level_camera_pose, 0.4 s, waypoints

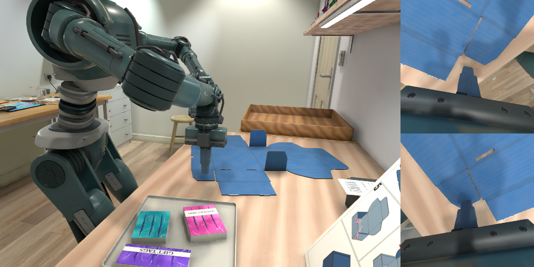R 21 313 717, 0 100 -6, 97 -1 -23, 0. L 16 315 1099, 1 100 4, -96 2 -28, 0. Base. Camera 345, 1 28 96, 100 -2 0
R505578429500600494597499477000 L504579525501600504404502472000 B500500500

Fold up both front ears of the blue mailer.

R506579429500600495597499477000
